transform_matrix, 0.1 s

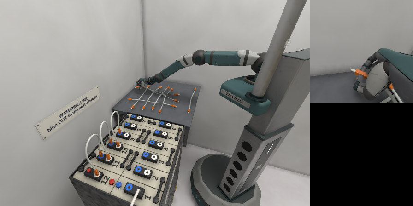R 712 522 890, 16 59 -79, 96 8 26, 1, tips 18 35 105, 19 57 108, 6 45 63. Base. Camera -408 858 1479, 77 -35 -54, -42 -91 -1
matrix: -0.218 0.962 0.163 0.712 0.800 0.081 0.594 0.522 0.559 0.260 -0.788 0.890; gripper: 0.001; thumb: 0.018 0.035 0.105; index: 0.019 0.057 0.108; middle: 0.006 0.045 0.063
base: 0.000 0.000 0.000

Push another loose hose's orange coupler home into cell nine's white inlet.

matrix: -0.349 0.907 0.238 0.712 0.815 0.168 0.554 0.521 0.462 0.387 -0.798 0.908; gripper: 0.000; thumb: 0.021 0.056 0.091; index: 0.024 0.035 0.090
